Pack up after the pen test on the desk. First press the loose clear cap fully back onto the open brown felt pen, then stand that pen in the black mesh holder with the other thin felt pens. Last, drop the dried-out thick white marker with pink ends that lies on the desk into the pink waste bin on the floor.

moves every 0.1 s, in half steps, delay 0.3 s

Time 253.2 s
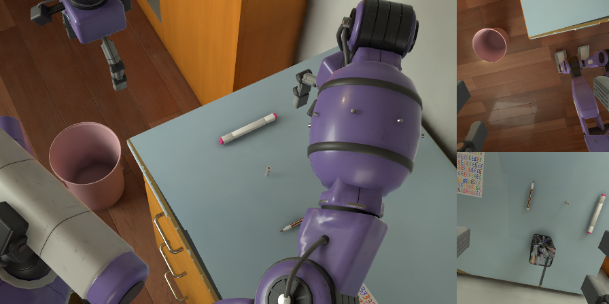C563 R553698360500600500451500587128e530663283 L455713403500600500549500413128e385692429

hold
E493509
E476530
E460550
E456555
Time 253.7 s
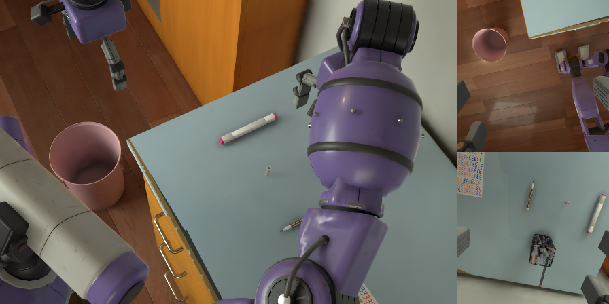C563 R553698360500600500451500587128e530663283 L455713403500600500549500413128e385692429

E468540
hold
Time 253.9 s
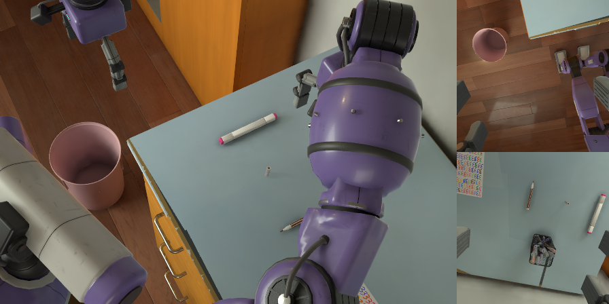C563 R553698360500600500451500587128e530663283 L455713403500600500549500413128e385692429

hold
hold
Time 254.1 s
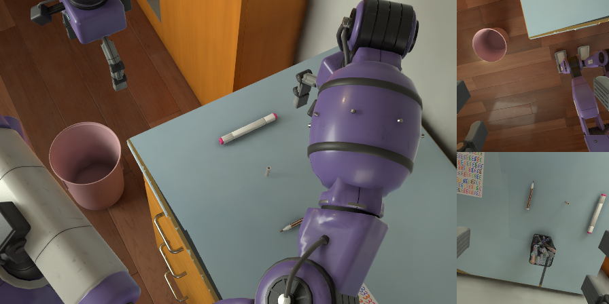C563 R553698360500600500451500587128e530663283 L455713403500600500549500413128e385692429

hold
hold
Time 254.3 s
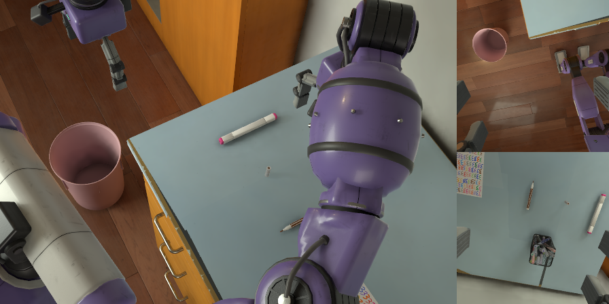C563 R553698360500600500451500587128e530663283 L455713403500600500549500413128e385692429

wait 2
L502502501500502500500
L505504506500506497500
L509510512498510493500
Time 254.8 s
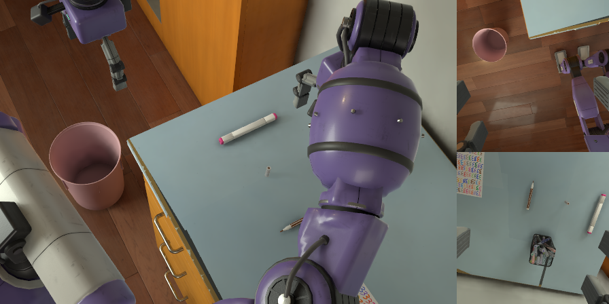C563 R553698360500600500451500587128e530663283 L455713403500600500549500413128e385692429

L514514518496514492500
L520520523496520489500e499536512
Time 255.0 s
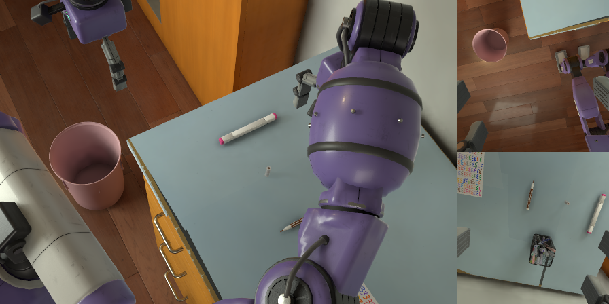C563 R553698360500600500451500587128e530663283 L455714404500600500548500412128e385692429

L527526524495528486500e508548516
L536530523497534485500e514554518
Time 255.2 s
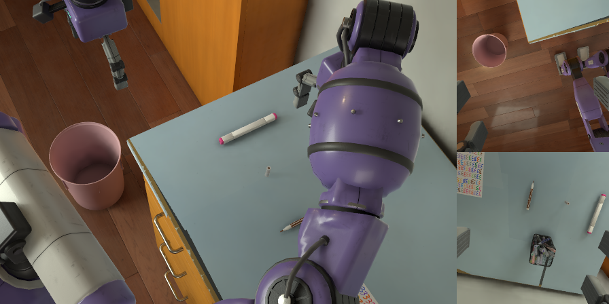C563 R553698360500600500451500587128e530663283 L456715405503600499543497410128e385694430

L544534522498538483500e519556518
L555536517500542480500e529560518
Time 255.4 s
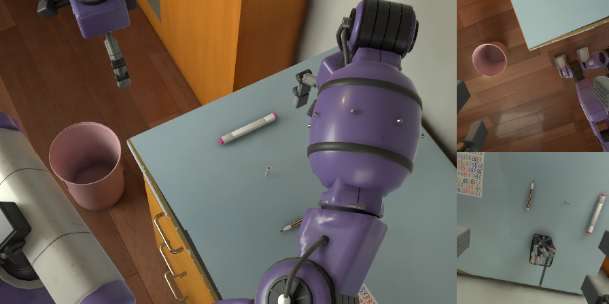C563 R553698360500600500451500587128e530663283 L460718409509600495532493405128e385701432

L564536512503548480500e541564519
L572538502506552479500e551562516
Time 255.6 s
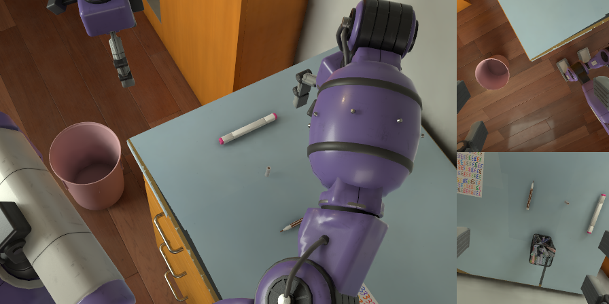C563 R553698360500600500451500587128e530663283 L465722411514599493517490402128e387707434

L580536491507556478500e559554513
L588532482509558479500e570552511
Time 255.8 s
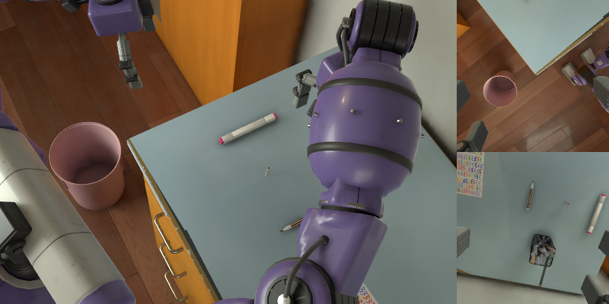C563 R553698360500600500451500587128e530663283 L472726413520597490497490400128e392713436

L591526472513558480500
L588522462516556479500
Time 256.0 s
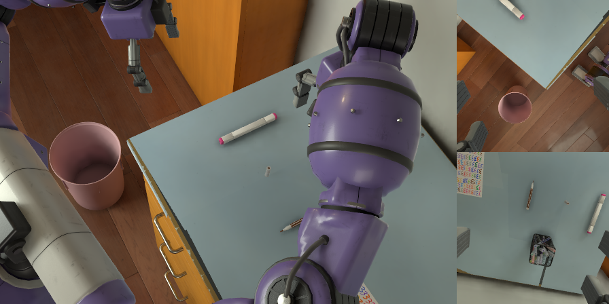C563 R553698360500600500451500587128e530662283 L480730412525596487475494403128e398719438

L583514458518554481500e571522500
L576510455516552482500e569514496
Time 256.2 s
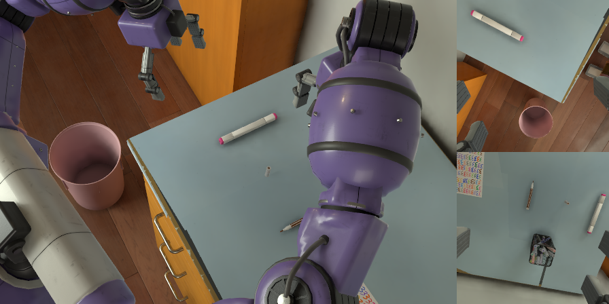C563 R553698360500600500451500587128e530662283 L488733410528595486458498409128e403722438

L568506454518546484500e563508493
L559504457517540485500e553504493
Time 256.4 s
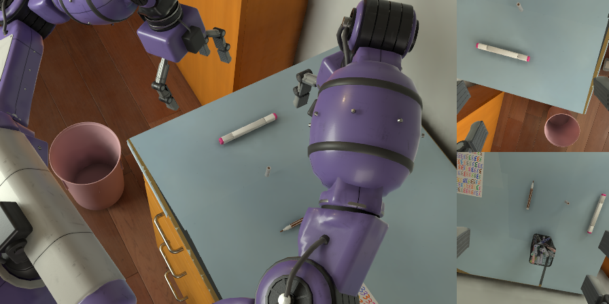C563 R553698360500600500451500587128e530663284 L498735405531594485440508421128e412726439

L547502463514532488500e546502493
L532500472509524492500e536500493
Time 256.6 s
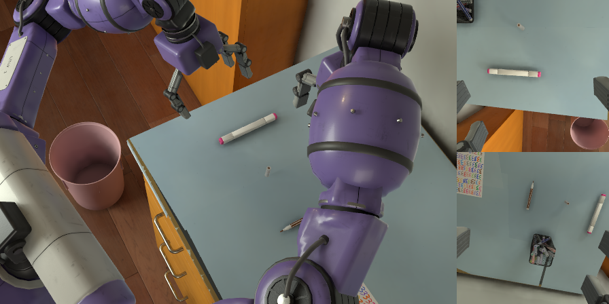C563 R553698360500600500451500587128e530663283 L506736400534593485426516435128e421727438

L520498480505516494500e518498496
L509500492
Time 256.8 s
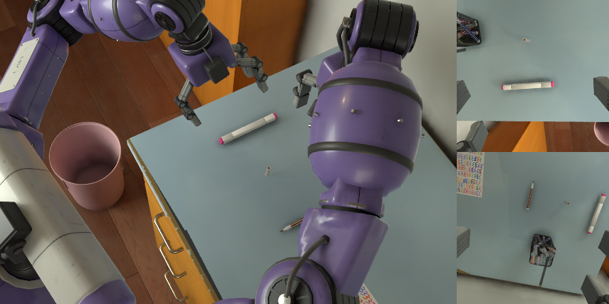C563 R553698360500600500451500587128e530663283 L512736395536592486418524448128e427728437

L501500498501500498500
hold
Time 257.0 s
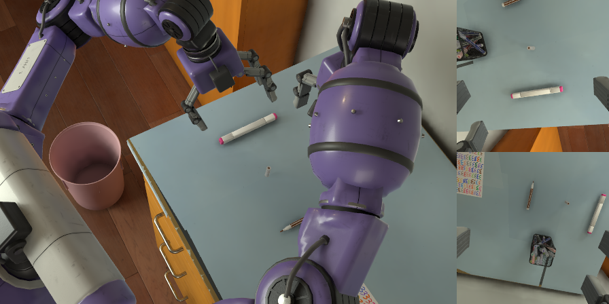C563 R553698360500600500451500587128e530663284 L515736393537592486415528456128e432728436

L500500500
hold
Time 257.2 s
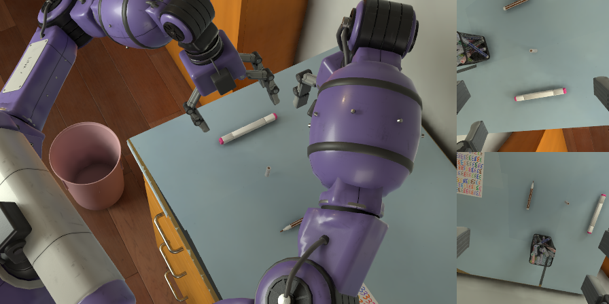C563 R553698360500600500451500587128e530663283 L516736392538591486414529457128e433727436

R500518500500500500460 L506508499500504500460
R500550497500500500460 L514520495501508498460
R504578495500500500460 L523534493501512496460
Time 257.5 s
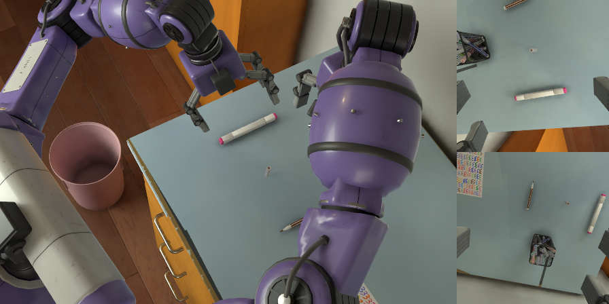C563 R553698360500600500451500587128e530663283 L516736392538591486415529457128e433727436

R505594494 L530544491501516496500
R502602494500500500460e524532476 L533550490502520494460
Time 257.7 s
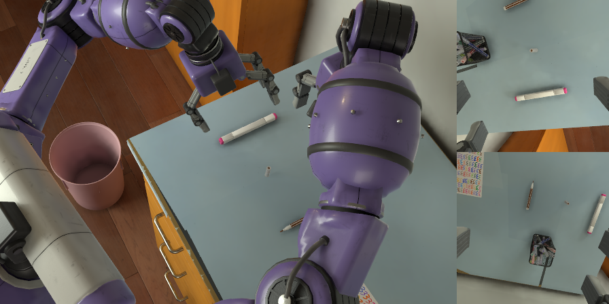C563 R553700360500600500451500587128e531663283 L516737392538591486414529458128e433728436

R502604494500500500460e522532479 L534552489502522494460
R501602493502502501460e522534482 L533552490502520494460
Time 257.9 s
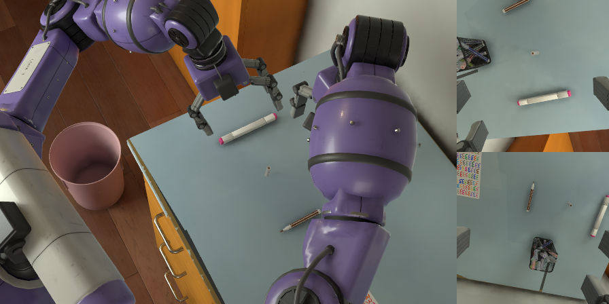C563 R554711360500600500451500587121e535669279 L520742391539591484412531464118e434732435

R502602494502502501460e521536486 L534552489502520494460
R503604492500500500460e520538490 L531552486503520492460
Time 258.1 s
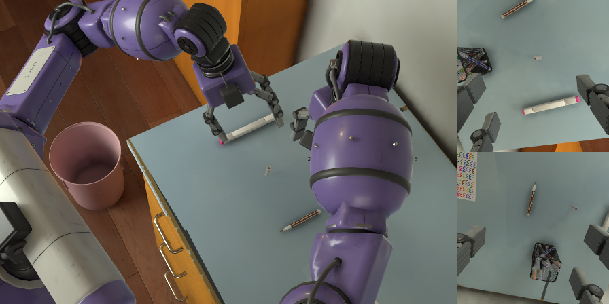C563 R554720359501600500451501587095e537670278 L523746390539590482410533470091e435734435

R502604494500500500468e519540495 L527554485503520492462
R501602493e517538498 L522552484504518495500
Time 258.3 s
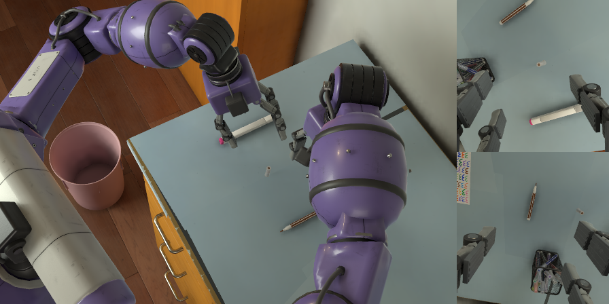C563 R554731359500600500452500588080e539674276 L526752389539590479409534477082e436738434

R501602493 L518550484502514497500
R502594494 L514544483500508497500
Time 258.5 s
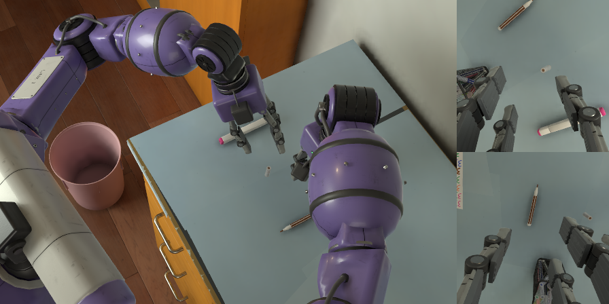C563 R554746358500600500452500588032e542681274 L531760387540589477408538487036e438743432

R501578496 L508536486
R500550497 L505522491
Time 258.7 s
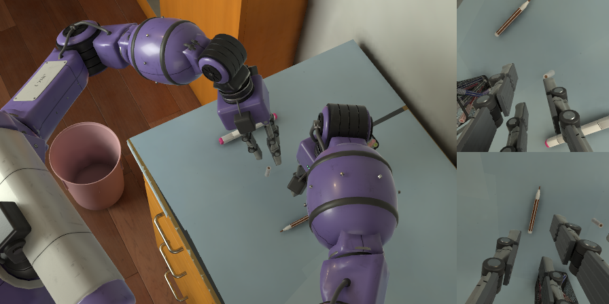C563 R554758357500600500452500588031e544685274 L533765385539589475408539494028e439747431

L501508496
R500502500
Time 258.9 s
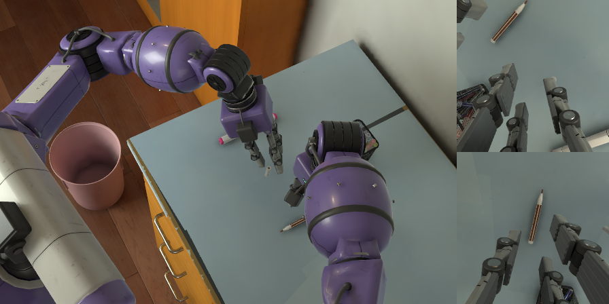C563 R555766356500600500452500588031e545688274 L534769384539588474408540496028e439748430

hold
R500500500
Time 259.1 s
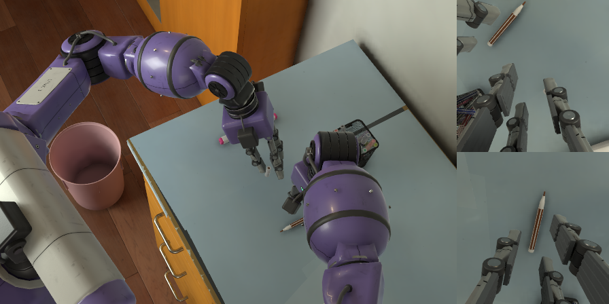C563 R555772356500600500452500588031e546691275 L535772382539588474408540496028e439750430

R504512505499500502497
R512538514e502516524
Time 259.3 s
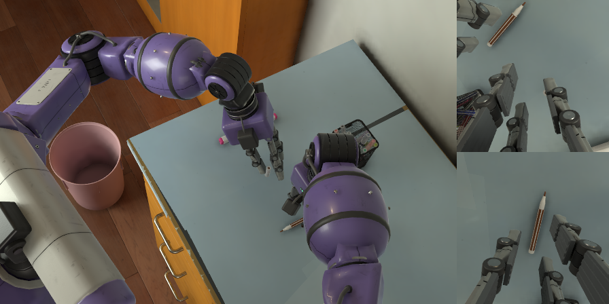C563 R555772356500600500452500588031e546691275 L535772382540588474408540496028e439750430

R514556518500498500500
R512556517
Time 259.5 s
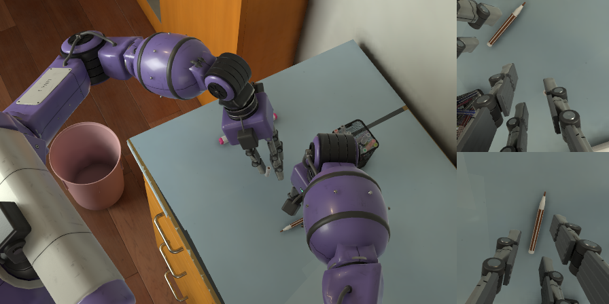C563 R555773356500600500452500588031e546691274 L535772382540588474408540496028e439750430

R507546511 L500500500
R502534504
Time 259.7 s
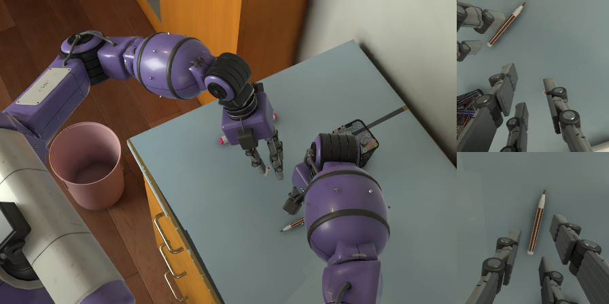C563 R556776358500600499452500588031e546693277 L535772382540588474408540496028e439750430

R500522500502500501500
hold
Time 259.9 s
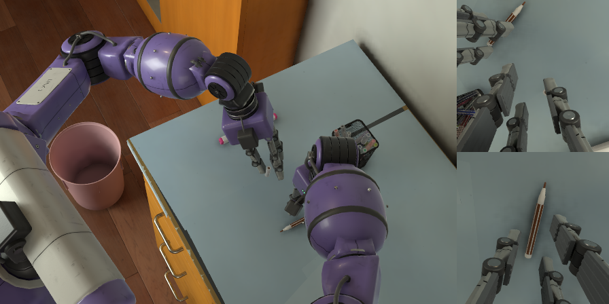C563 R557783359500600499451500587031e547696280 L535772382540588474408540496028e439750430

hold
hold
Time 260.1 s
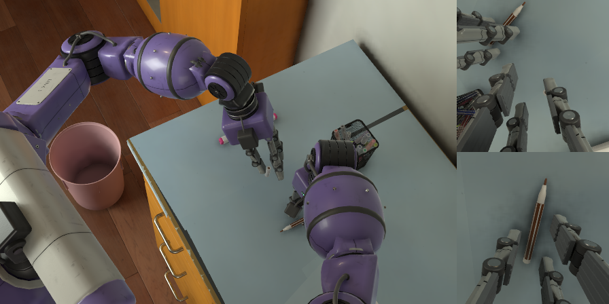C563 R557788360500600500451500587027e547699281 L535772382540588474408540496028e439750430

hold
hold
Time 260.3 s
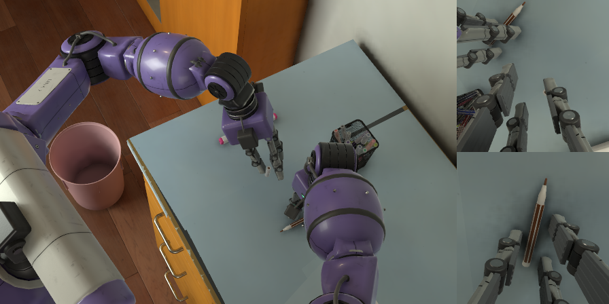C563 R557788360499600500451499587028e547699281 L535772382540588474408540496028e439750430

R500502500500500500490
R500502500500500500490
R500502500500500500490
hold
R502500501500500500480
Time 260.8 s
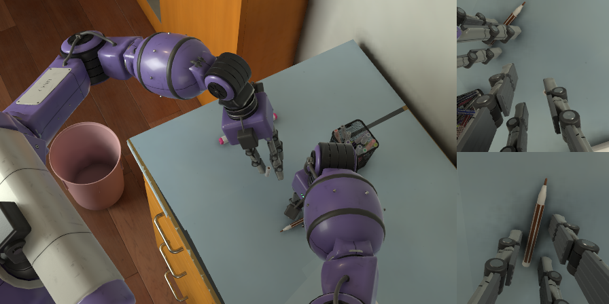C563 R557788360499600500451500587028e547699281 L535772382540588474408540496028e439750430

hold
R500500500
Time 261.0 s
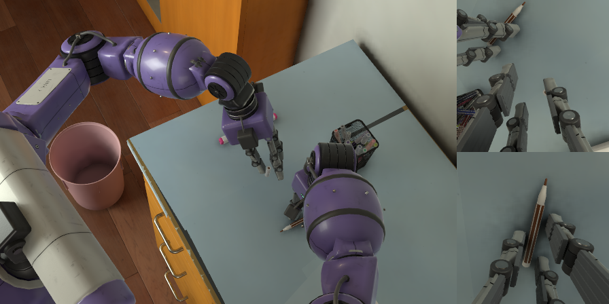C563 R557788360499600500451500587017e547699281 L535772382540588474408540496028e439750430

hold
hold
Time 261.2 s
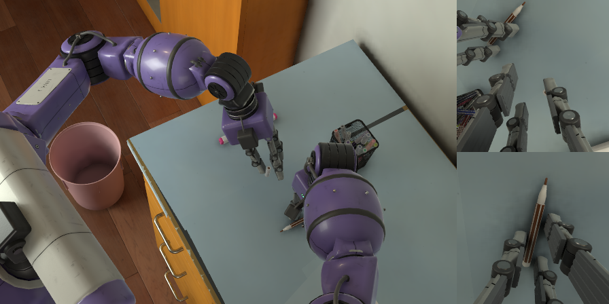C563 R557788360499600500451500587017e547699281 L535772382540588474408540496028e439750430

hold
R500486500500500503500
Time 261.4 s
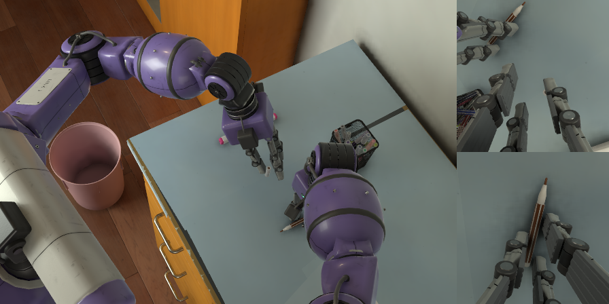C563 R557788360499600500451500587009e547699281 L535772382540588474408540496028e439750430

R500462500501504506500
R500456500504510511500
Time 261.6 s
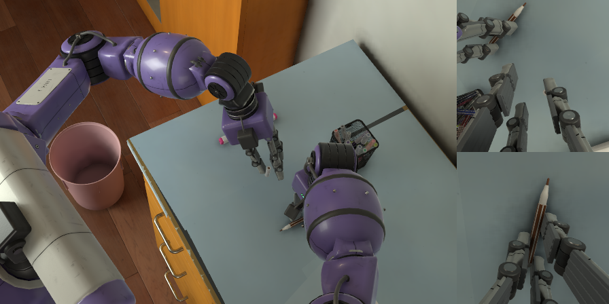C563 R557788360499600500451500587009e547699281 L535772382540588474408540496028e439750430

R497472500505516519500
R497486500506518528500
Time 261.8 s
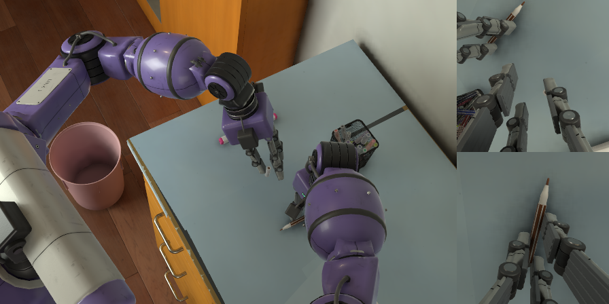C563 R557786360498600500452499587008e547699280 L535772382540588474408540496028e439750430

R499490502508520529500
R497490500508522529500
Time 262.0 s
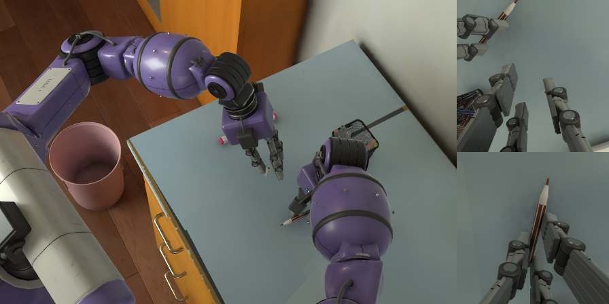C563 R557780360491599503458493590008e547698278 L535772382540588474408540496028e439750430

R494488501508522529500e504512482
R497488500509520527500e505516484
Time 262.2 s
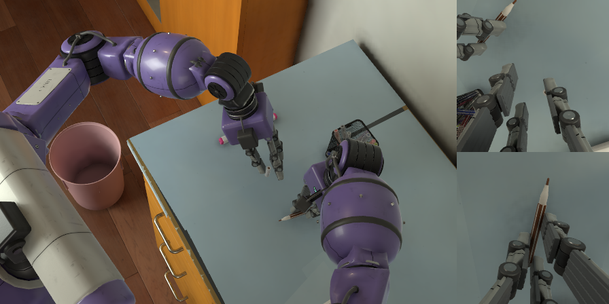C563 R557780360482598506464488592008e548699277 L535772382540588474408540496028e439750430

R497490500509520527500e506524479
R496492499508520529500e504524478
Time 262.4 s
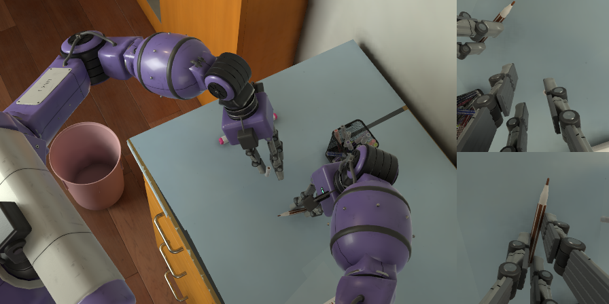C563 R556778360472595511474482595008e549702275 L535772382540588474408540496028e439750430

R496488499508520529500
R494488501508522529500
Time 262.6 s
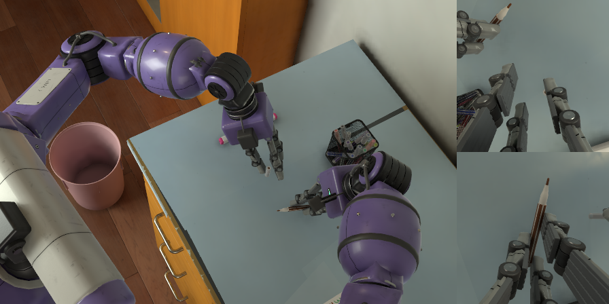C563 R556777360463591517483476596008e549703273 L535772382540588474408540496028e439750430

R496490499506522528500
R493490499508520529500
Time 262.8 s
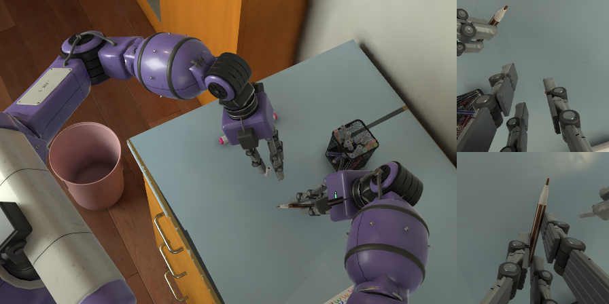C563 R556776360455586523494472596008e550706271 L535772382540588474408540496028e439750430

R493490499508520529500
R494490498509522527500
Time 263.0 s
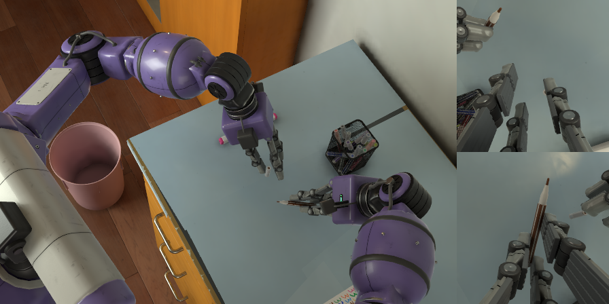C563 R555774360448580529506469595008e550709269 L535772382540588474408540496028e439750430

R492490497509520527500
R492490497508520529500
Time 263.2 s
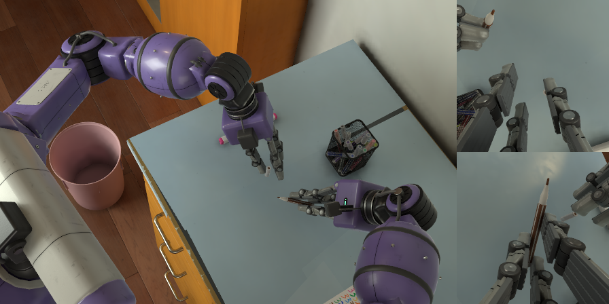C563 R554773360442573536516467593008e550711266 L535772382540588474408540496028e439750430

R491492498508520529500
R491494498508522529500
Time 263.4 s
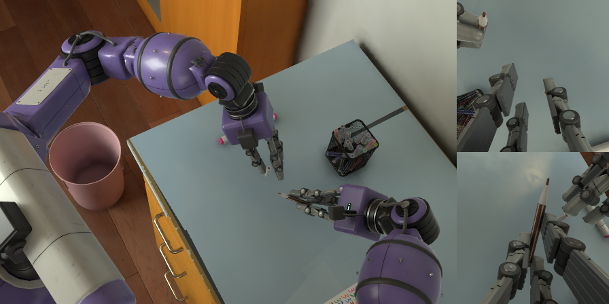C563 R553772360438565543528467590008e550714263 L535772382540588474408540496028e439750430

R491494498508522529500
R491494498509520527500e494516465
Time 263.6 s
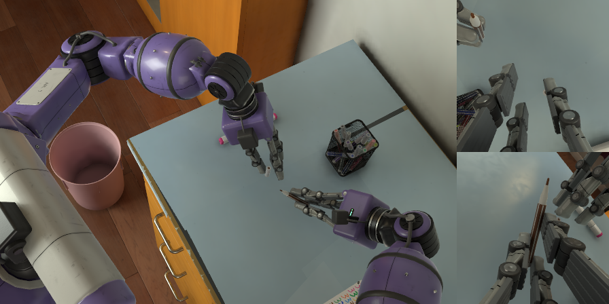C563 R553771360435557550538468587008e550717259 L535772382540588474408540496028e439750430

R490496497508520529500
R491498495508520529500
